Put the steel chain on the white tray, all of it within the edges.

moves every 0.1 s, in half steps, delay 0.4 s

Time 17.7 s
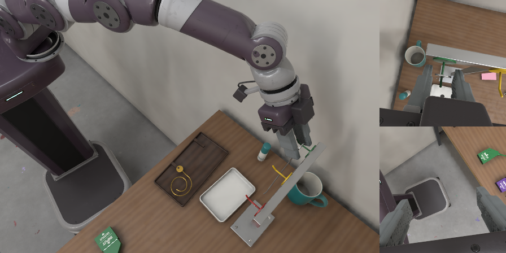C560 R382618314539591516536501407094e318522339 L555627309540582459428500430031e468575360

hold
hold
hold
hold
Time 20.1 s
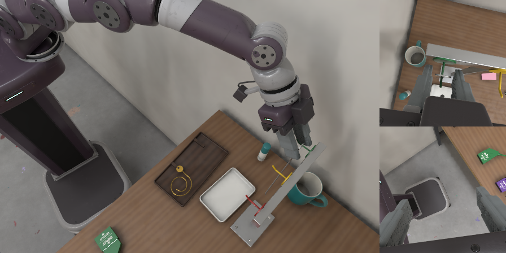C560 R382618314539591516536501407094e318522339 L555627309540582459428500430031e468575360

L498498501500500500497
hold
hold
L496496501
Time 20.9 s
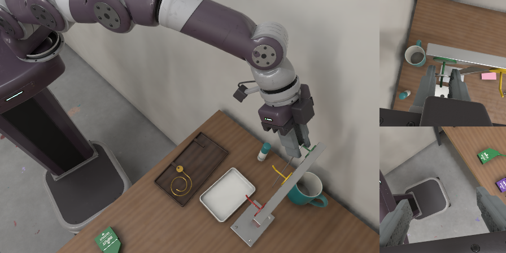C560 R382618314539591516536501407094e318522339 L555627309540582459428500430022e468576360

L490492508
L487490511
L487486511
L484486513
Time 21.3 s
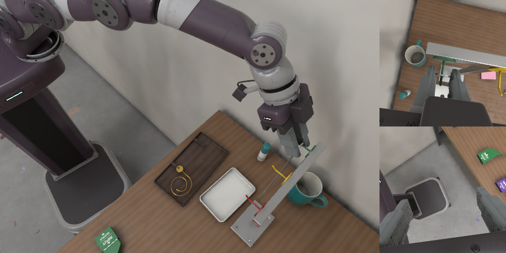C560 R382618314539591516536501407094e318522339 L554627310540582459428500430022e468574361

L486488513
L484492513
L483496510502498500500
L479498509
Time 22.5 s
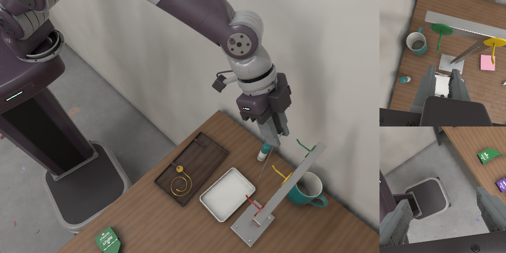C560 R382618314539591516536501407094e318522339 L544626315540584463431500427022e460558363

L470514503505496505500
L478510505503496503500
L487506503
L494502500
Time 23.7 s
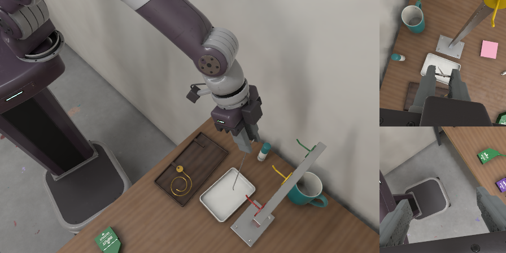C560 R382618314539591516536501407094e318522339 L531634316535589472438500422022e455554361

hold
hold
hold
hold
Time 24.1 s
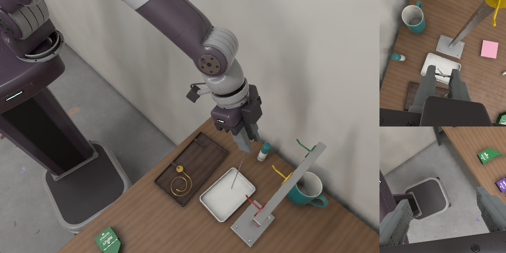C560 R382618314539591516536501407094e318522339 L531634316535589472438500422022e455554361

hold
hold
L498502500
L496510501
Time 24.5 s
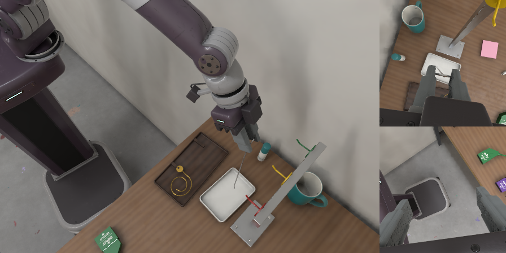C560 R382618314539591516536501407094e318522339 L531634316535589472438500422022e455554361

L496522501
L498532501
L498544501
L496552501500500498500
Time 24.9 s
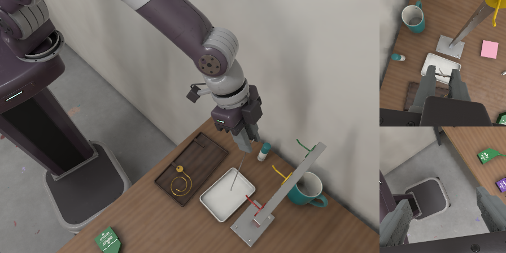C560 R382618314539591516536501407094e318522339 L532634316535589472438500422022e455554361

L494556500
L494560500
L494562499
L492562498
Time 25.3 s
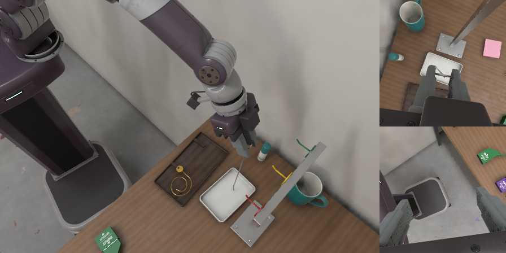C560 R382618314539591516536501407094e318522339 L531642316535589472438500422022e457557360

L492562498
L493562496
L491564496
L489564495
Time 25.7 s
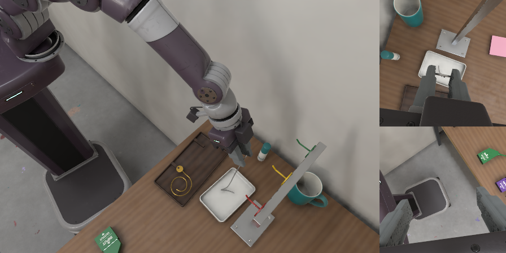C560 R382618314539591516536501407094e318522339 L531655316536589472438500422022e460564358

L489562495
L489562495
L489564493
L487562493
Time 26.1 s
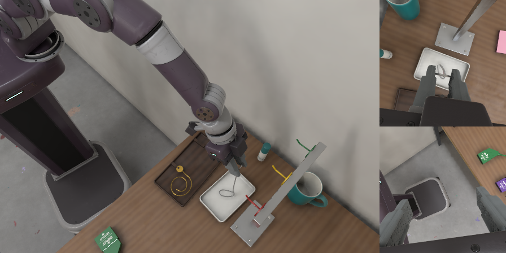C560 R382618314539591516536501407094e318522339 L530670315536589472438500422022e463573356

L485562492
L486562490
L486562488
L486560490
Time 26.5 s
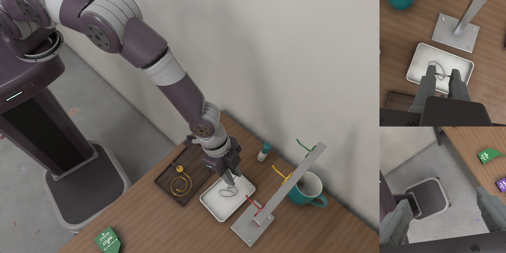C560 R382618314539591516536501407094e318522339 L528684314536589472438500422022e465583354

L486558490
L486554490
L488546491
L490536491
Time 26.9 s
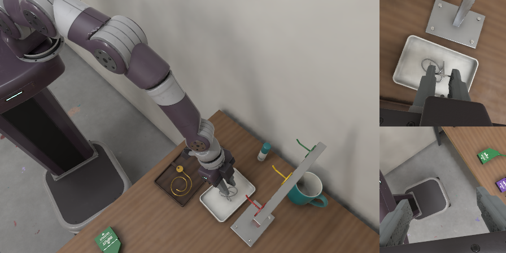C560 R382618314539591516536501407094e318522339 L525698311536589472438500422022e465595351

L491524494
L495514497
L496504499
hold
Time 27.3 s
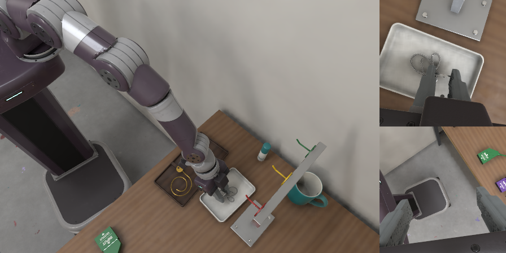C560 R382618314539591516536501407094e318522339 L523711309536589472438500422022e464606349

hold
hold
L498498500500500500518
hold
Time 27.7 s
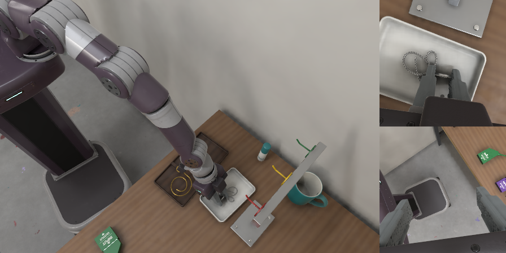C560 R382618314539591516536501407094e318522339 L522715308536589472438500422022e464610349

hold
hold
L498488501
L497468503
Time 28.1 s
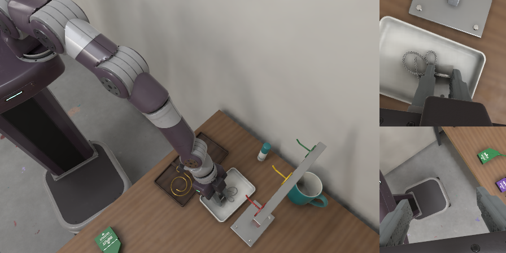C560 R382618314539591516536501407094e318522339 L522715308536589472438500422024e464610349

L492446506
L484428513
L477418519
L469420525
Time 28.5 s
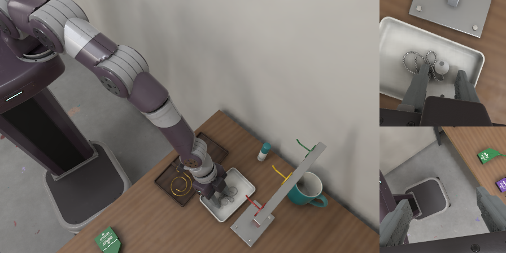C560 R382618314539591516536501407094e318522339 L522713308536589472438500422040e464609349

L466432528
L468448527
L479466519
hold
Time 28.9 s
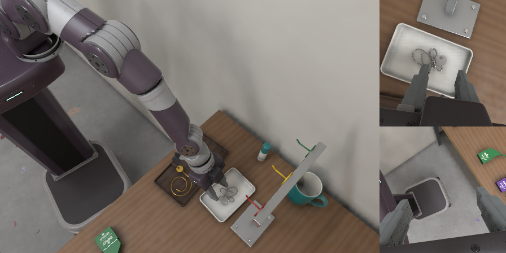C560 R382618314539591516536502407094e318522339 L519698311536589471438500422040e461595350

hold
L498498501
hold
hold
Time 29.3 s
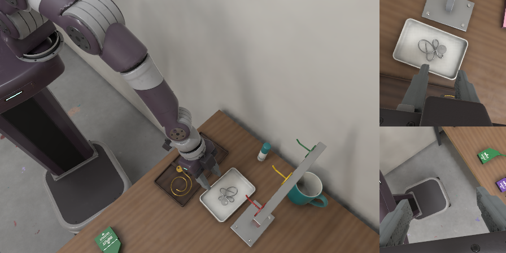C560 R382618314539591516536501407094e318522339 L513688315536589471438500422040e456583354

hold
hold
hold
hold
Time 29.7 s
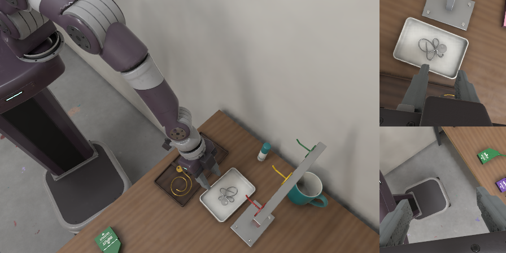C560 R382618314539591516536501407094e318522339 L513689315536589472438500422040e456583354

hold
hold
hold
hold
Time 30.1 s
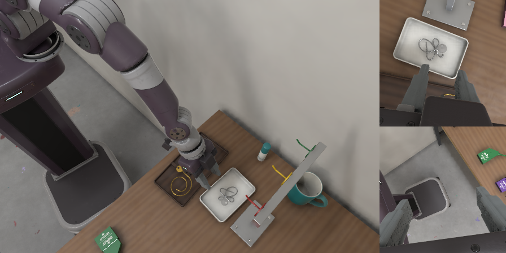C560 R382618314539591516536501407094e318522339 L513689315536589472438500422040e456583354

hold
hold
hold
hold
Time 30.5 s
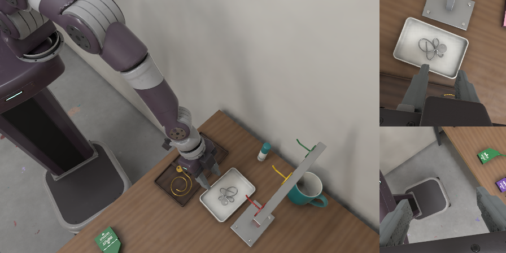C560 R382618314539591516536501407094e318522339 L513689315536589472438500422040e456583355

done
